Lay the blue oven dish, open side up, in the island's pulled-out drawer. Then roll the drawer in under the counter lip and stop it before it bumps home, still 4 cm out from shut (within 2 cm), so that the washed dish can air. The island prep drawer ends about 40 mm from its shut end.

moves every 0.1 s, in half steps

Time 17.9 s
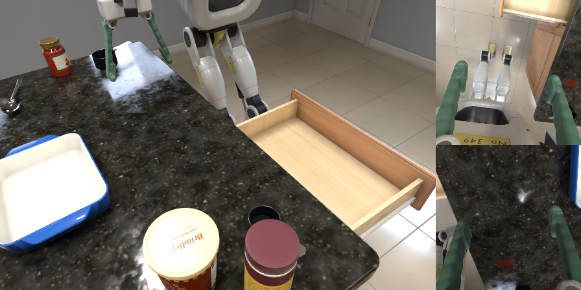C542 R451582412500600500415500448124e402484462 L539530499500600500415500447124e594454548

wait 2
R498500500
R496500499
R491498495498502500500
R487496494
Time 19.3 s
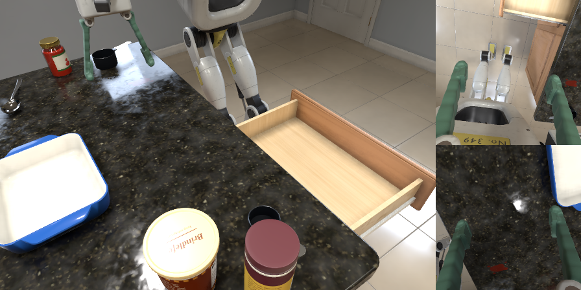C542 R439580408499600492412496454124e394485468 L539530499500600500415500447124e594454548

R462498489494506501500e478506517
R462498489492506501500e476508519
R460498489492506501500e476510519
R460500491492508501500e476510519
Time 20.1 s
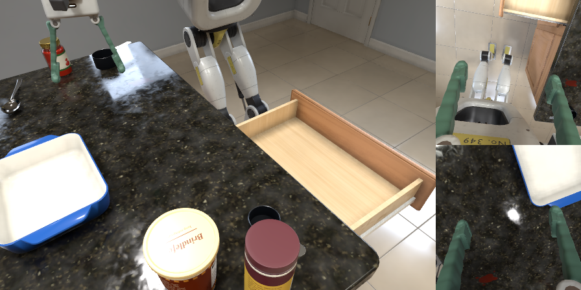C542 R422581404498598482408491463124e383491476 L539530499500600500415500447124e594454548

R463510495494508501500
R463512495492506501500
R465514495492504501500
R469516496494504501500
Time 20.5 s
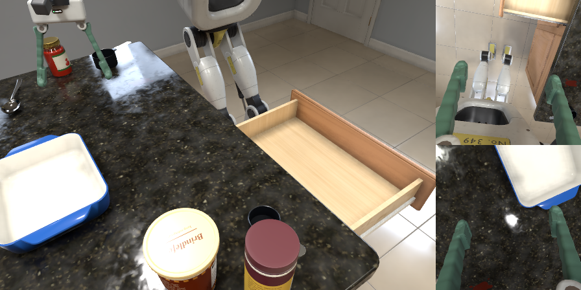C542 R414583403497597477406490468124e378497480 L539530499500600500415500447124e594454548

R471518496496506501500e483526510
R475520495496504501500e481534509
R479524495496502501500e481538509
R481522494494502503500e485534506
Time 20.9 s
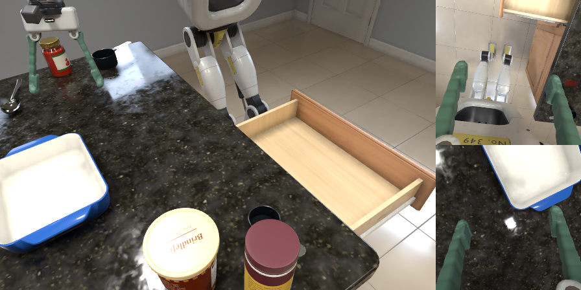C542 R409587402497597474405489471124e374503482 L539530499500600500415500447124e594454548

R483524496494502503500e488534504
R489522493e488534504
R493526493496500501500e492536499
R497524490496500501500e492536499
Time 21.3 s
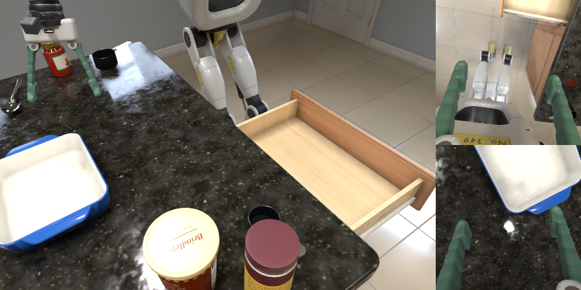C542 R406593401496596471405487472124e372511483 L539530499500600500415500447124e594454548

R501524490496500503500e495534495
R505522489496498503500e499532492
R507520489496496503500e499532492
R510520486496496503500e501532490
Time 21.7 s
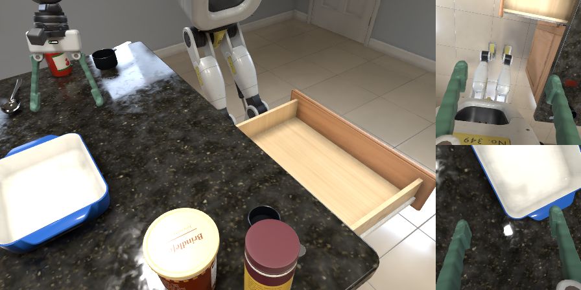C542 R407598398495595469406485471124e371518481 L539530499500600500415500447124e594454548

R512516484494496503500e503528490
R514518486495496505500e504528487
R516512484495494505500e506522487
R518510481495494505500e506520485
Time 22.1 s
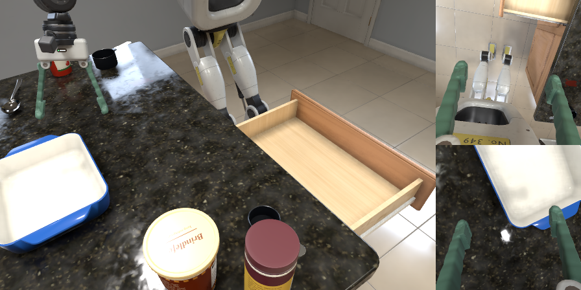C542 R410601395493593465407481468124e372524479 L539530499500600500415500447124e594454548

R518508483495494505500e508518485
R520504481495494505500e508514485
R518506481497494505500e511514480
R519500479495494505500e512512482
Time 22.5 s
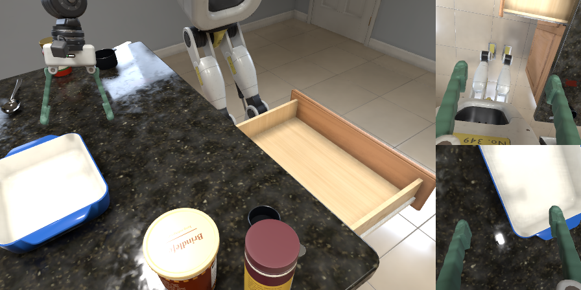C542 R413602391492592461409477464124e374527475 L539530499500600500415500447124e594454548

R519498479495494505500e510512485
R520496481495494505500
R518494481493494505500
R516492482493494507500
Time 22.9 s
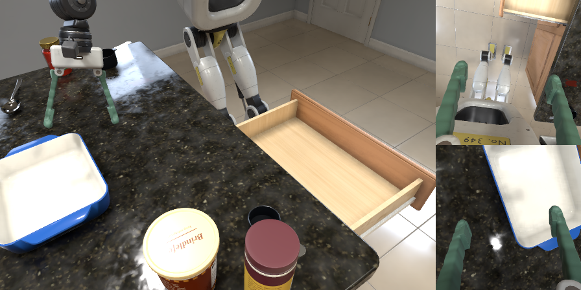C542 R417601386490590457412472462124e377529472 L539530499500600500415500447124e593454548

R516494482495494507500
R518492481495494507500e512504484
R516490482495496505500e510494486 Le502498498
R512490484495496505500e508494487
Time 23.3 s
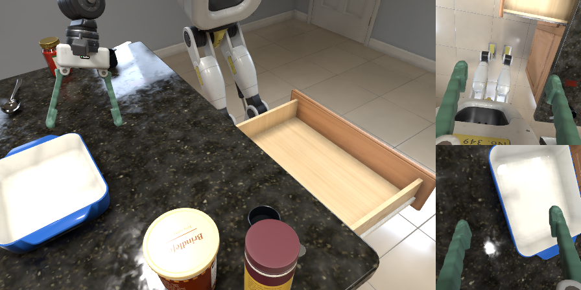C542 R421600383488587453415467459124e379530468 L539529499500600500415500448124e594453548

R512486482495496505500e510498486
R514482482493494505500e508494487
R512488486495496505500e509494489
R509490489497496505500
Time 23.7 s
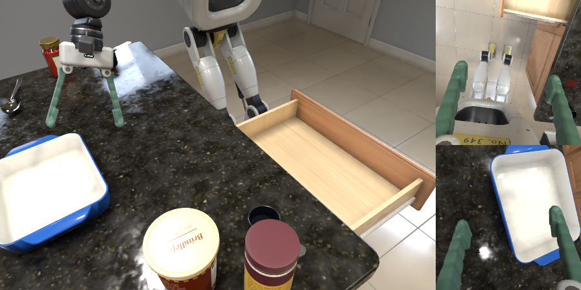C542 R423597379487585449418462458124e381530466 L539530499500600500415500447124e594454548

R507492491497496505500
R505494491
R505494493496498503500
R505494493
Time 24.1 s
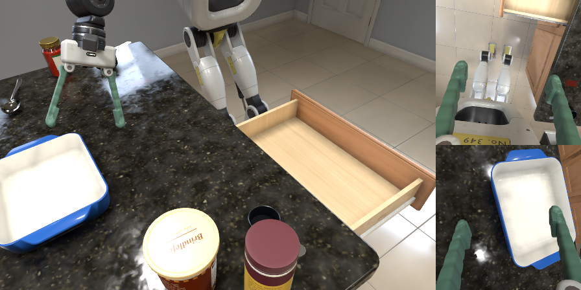C542 R425596377486584447420459457124e382529465 L539530499500600500415500447124e594454548

R503496495498500502500
R502496498
hold
hold
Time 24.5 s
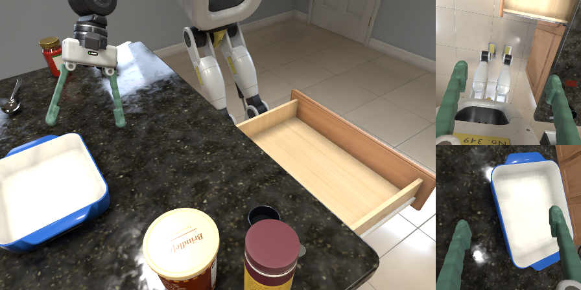C542 R425595377485583446420458457124e383529464 L539530499500600500415500447124e594454548

R500504500500500500460
R496520499500500500460
R491540495500498500460
R489550493
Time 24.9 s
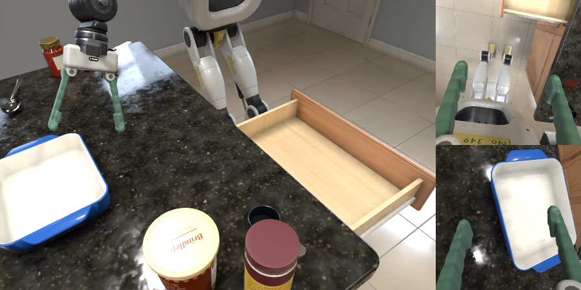C542 R424599376485583446420458457114e382530465 L539530499500600500415500447124e594454548

R489554493500500500460
R491554493500500500460
R491554493500498498460
R489554495500498498466
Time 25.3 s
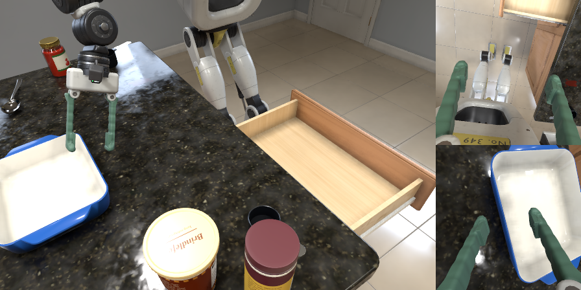C542 R422611375485583447420458456058e382532465 L539530499500600500415500447124e594454548

R489554495
R489554493498500500500
R489554493
R493546495
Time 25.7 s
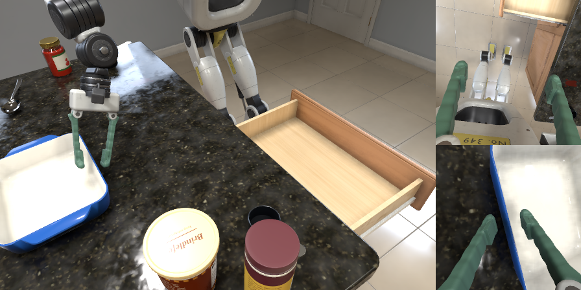C542 R420623374485583446421458457038e382534465 L539530499500600500415500447124e594454548

R494538497
R496522499
hold
R498506498500500500462
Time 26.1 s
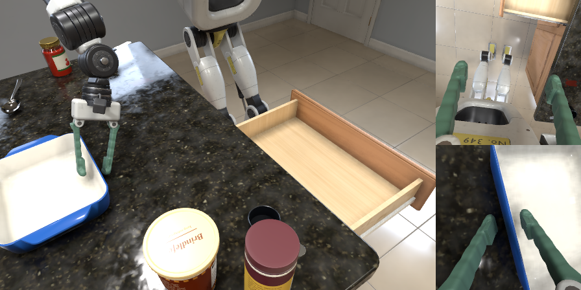C542 R419627373486583446420458457038e382535465 L539530500500600500415500447124e594454548

hold
hold
R498504498
hold
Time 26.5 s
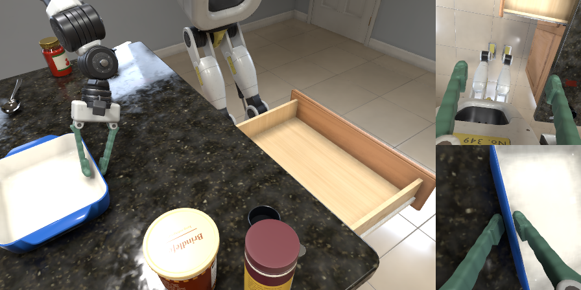C542 R419629373486583446420458456009e382535465 L539530499500600500415500447124e594454548

hold
hold
hold
hold
hold
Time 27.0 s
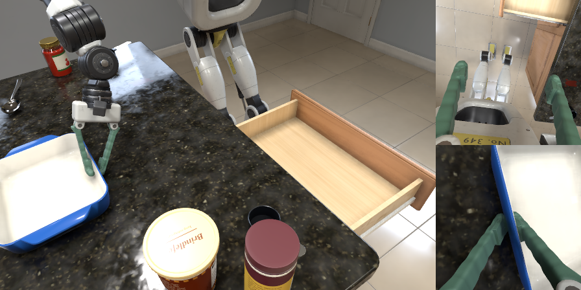C542 R419629373486583446420459457005e382535465 L539530499500600500415500447124e594454548

R498484500
R498470500499500504500
R498454498497500506500
R500442498493500509500
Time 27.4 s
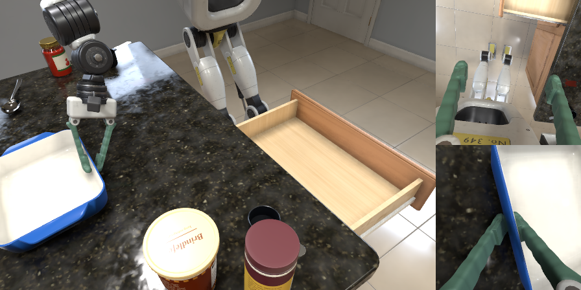C542 R418624373488585449419461455005e382535465 L538530499500600500415500447124e594454548

R502442500487502512500
R503446506
R501464504
hold
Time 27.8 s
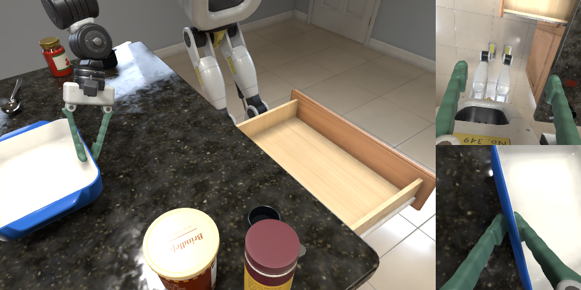C542 R419617373486584447419459457005e381533466 L539530499500600500415500447124e593454548

hold
hold
R501488504492500513500
hold
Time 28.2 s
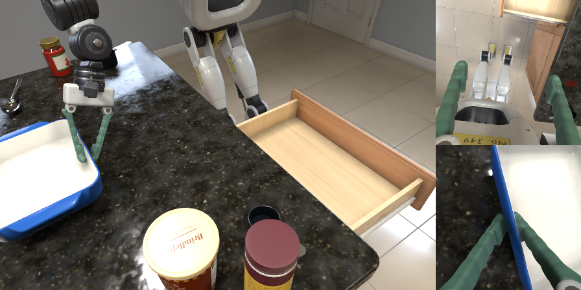C542 R419617373485583446420458457005e381533466 L538530499500600500415500447124e594454548

R511488507
R524490511
R547490516
R570488525495496507500
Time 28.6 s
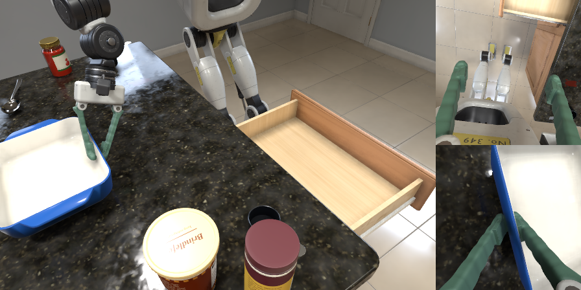C542 R426617375485583446420458457005e383534464 L538530499500600500415500447124e594454548

R589488530
R597488533495496507500
R602488535495496509500
R602488535495494507500e565508447
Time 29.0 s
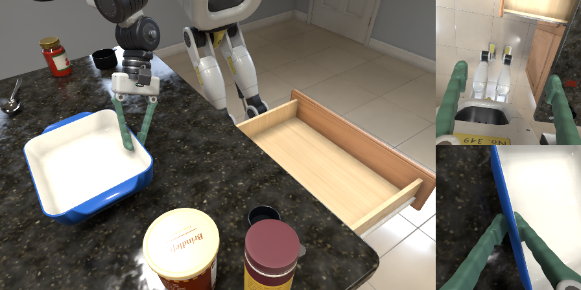C542 R447617382487584447420459455005e392537455 L538530499500600500415500447124e593454548

R604488534497494506500e571496444
R602488537497494506500e581480443
R602488537e593466441
R600488535495496509500e601456444
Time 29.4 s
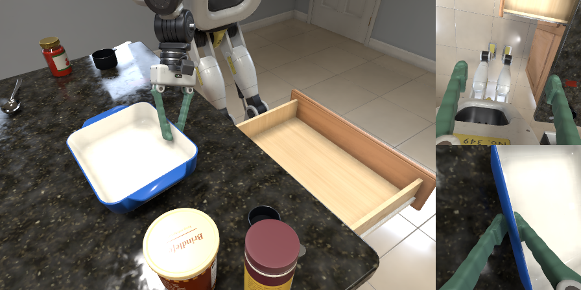C542 R469616389490585447421462453005e407533445 L538529499500600500415500447124e594454548

R602486535495496509500e608452447
R600490537495496509500e615458456 Le498506502
R600488535495496507500e624450461
R598490537495496509500e631444468
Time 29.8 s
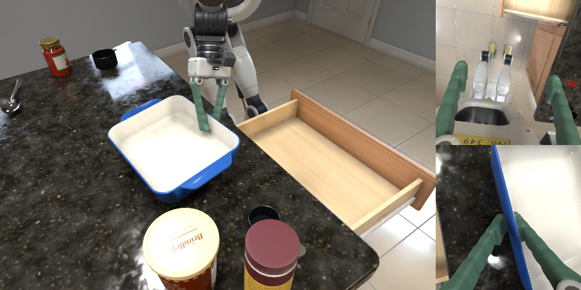C542 R491616396493586449421464450005e428524436 L539530499500600500415500447124e594454548

R601480533493496507500e637432481 Le501498504
R600488537495496509500e644432493 Le502502500
R600486535495496509500e644434505 Le502500502
R600486535493496509500e637456512 Le502500502
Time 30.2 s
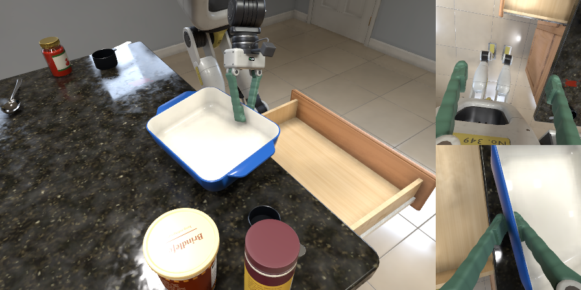C542 R513615402495587450423465447005e453512434 L539530499500600500415500447124e593454548

R598488535493496507500e625480513 Le502500502
R600490537491496509500e618494518 Le498500500
R600488535491494509500e612496523 Le500500500
R602488537e607496528 Le500500500
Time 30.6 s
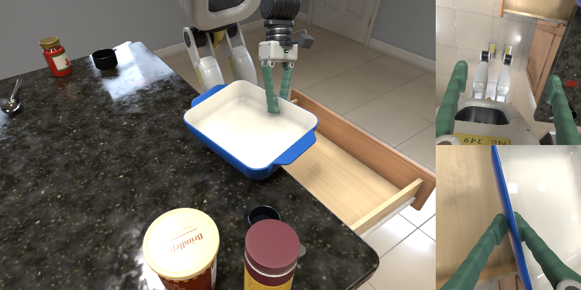C542 R535615409496587450424465445005e475510437 L539530499500600500415500447124e593454548

R600488535491496507500e608486536
R598490537491496507500e609478546
R600486535491496507500e599484549
R600488535493496507500e596498552
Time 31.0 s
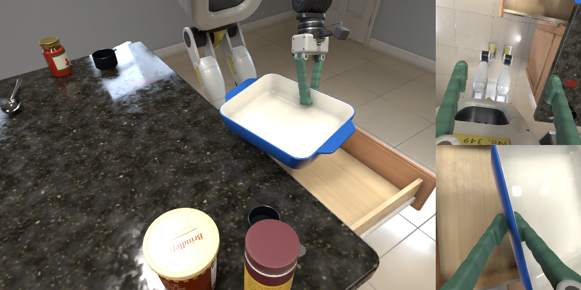C542 R557614416499587451425466443005e495510444 L539530499500600500415500447124e593454548

R600490535e590506554
R597498533493498507500e590514554 Le502504498
R583518531491496507500e578530554
R565538517e560550538 Le502492500
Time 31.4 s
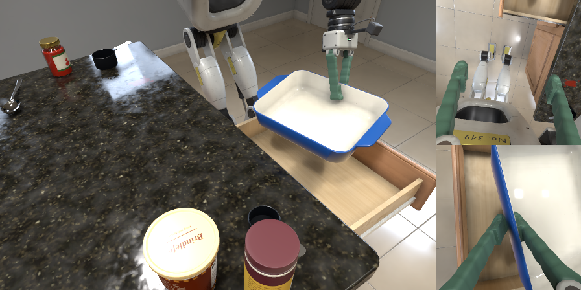C542 R577618422500587451427467441005e512514453 L539530499500600500415500447124e593454549

R529582518493498509500e540582525
R510578499e518570516
R488598500e514574514
R490588497e513560518
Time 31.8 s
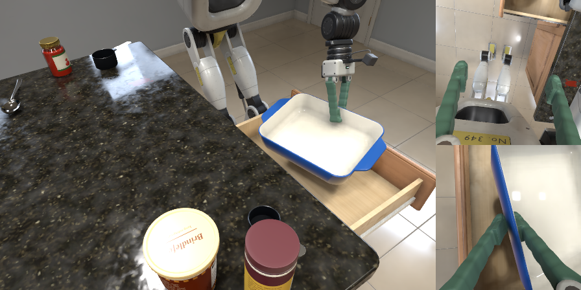C542 R579638422502588452426469440005e516531455 L539530499500600500415500447124e593454549

R485586496e511566523
R488582500e507572523
R488572498e505566524
R488558498491500509500e503556522
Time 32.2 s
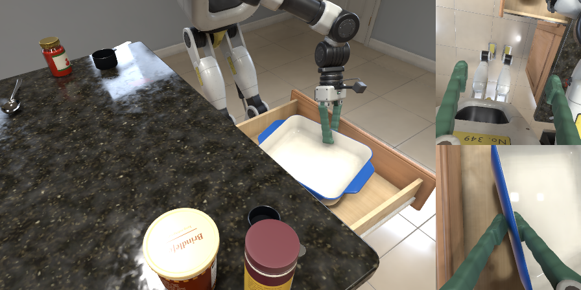C542 R577657422502588452426469440005e516547456 L539530499500600500415500447124e593454548

R487544496e501544522
R485540496e507534525
R490536501e512528527
R492528501e511522525
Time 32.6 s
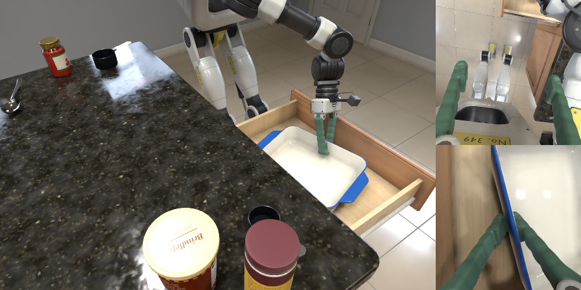C542 R575666420499586449428465441005e516556459 L539530499500600500415500447124e593454548

R494522503e500512512
Re496500501
R494504499e492494497
Re494494497
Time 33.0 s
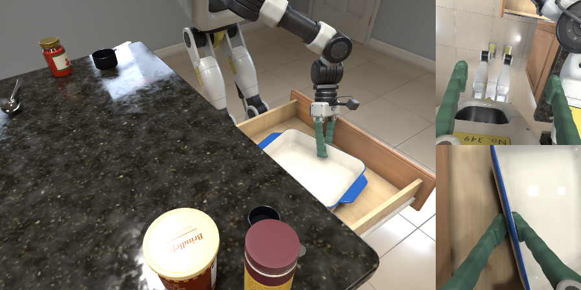C542 R575669420499586449428464441004e517558461 L539530499500600500415500447124e593454548

Re491494495
Re491494495
R498498502e491492495
Re492494499
R498502500505504495518e494494497
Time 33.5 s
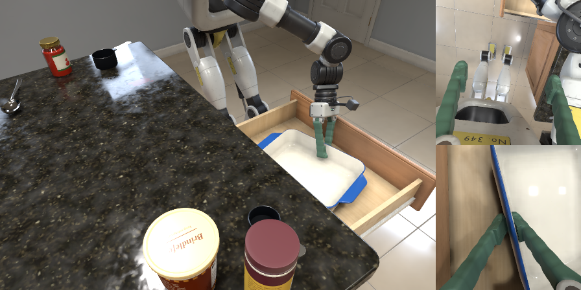C542 R575669420499586449428464441004e517558461 L539530499500600500415500447124e593454548

hold
hold
hold
hold
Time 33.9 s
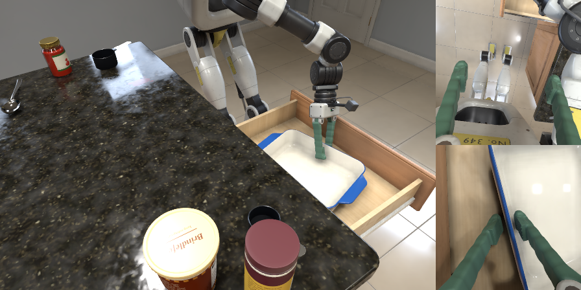C542 R575669420500587451427466441024e516557460 L539530499500600500415500447124e594454548

hold
R503490504
R507468507
R509442509
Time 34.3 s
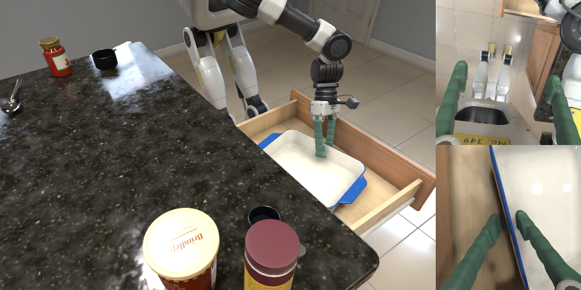C542 R575666421500587451426467441024e516555460 L539530499500600500415500447124e593454548

R514420510500500500497
R515406510500500500490e502438486
R520402511500500498500e505434489
R535418521503500494495e508446497
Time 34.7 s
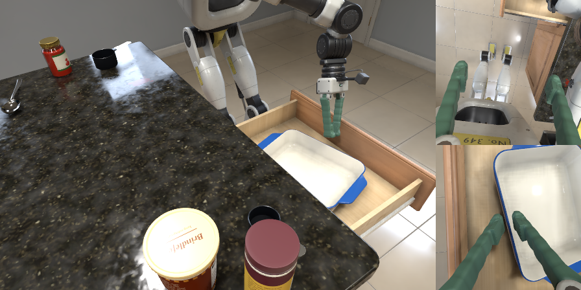C542 R579647423501587450426467441014e516543456 L539530499500600500415500447124e594454548

R560448538504498487500
R580474552506494481500
R589490559505494477500
R584506557505494477492e523510521
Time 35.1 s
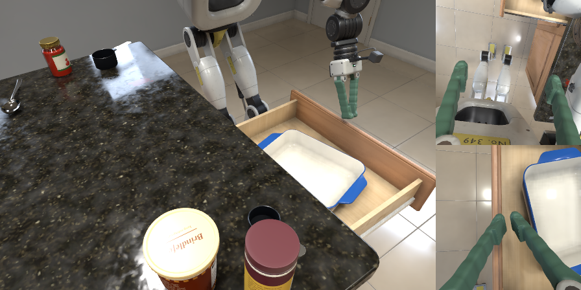C542 R594639433514588454425479438008e519540458 L539530499500600500415500447124e594454548

R580524554505494479500
R560546540506494483500
R529570520
R506574503501498496500
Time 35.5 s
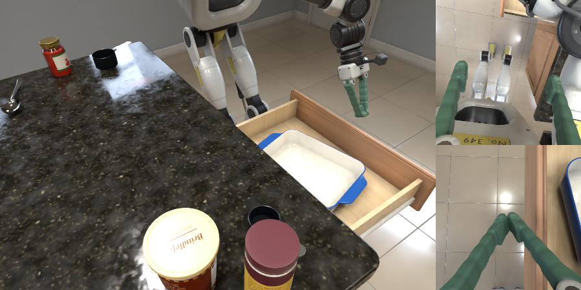C542 R607649442525587457425489435000e523547464 L539530500500600500415500447124e593454548

R498558498
R498532498e490532501
R498512500
R498504500
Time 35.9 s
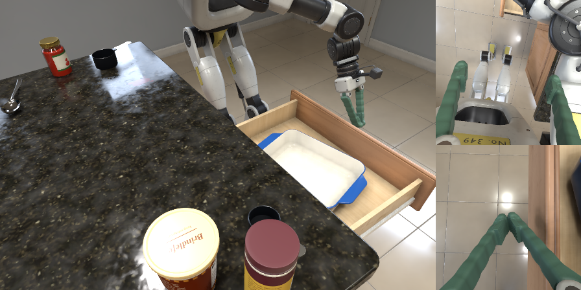C542 R607657442526587458425490434000e522554465 L539530499500600500415500447124e594454548

hold
hold
R489500491
R476500483
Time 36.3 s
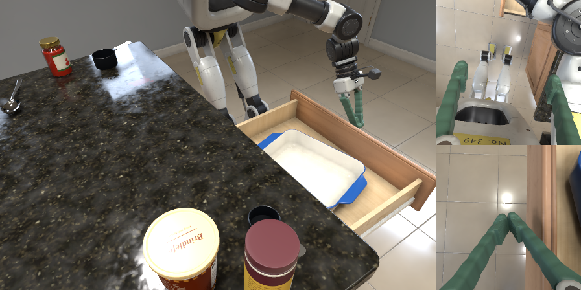C542 R605657440526587458425490434000e521554464 L539530499500600500415500447124e594454548

R467500478498500500500
R463500477498502502500
R447500467497502506500
R427500453493504511500e465486466
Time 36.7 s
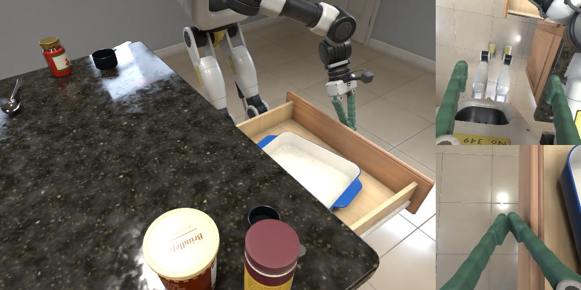C542 R596657435523587456425487435000e515554458 L539530500500600500415500447124e594454548

R414500447494504513500e463484465
R412500445494504513500e459486465
R410500444494504513500e455488466
R412500443493504511500e455488466
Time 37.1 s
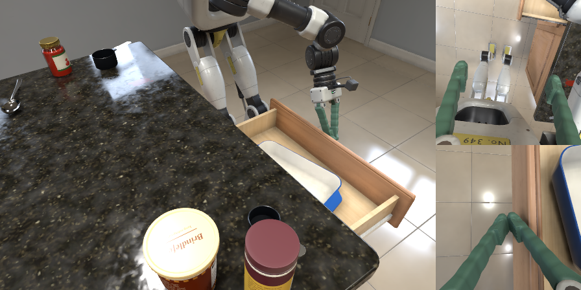C542 R578657424514586451425477438000e507551451 L539530499500600500415500447124e594454548

R412500443494504513500e455488468
R412500443494504513500e458490471
R412498445494504513500e458490473
R412498443494502513500e456490476
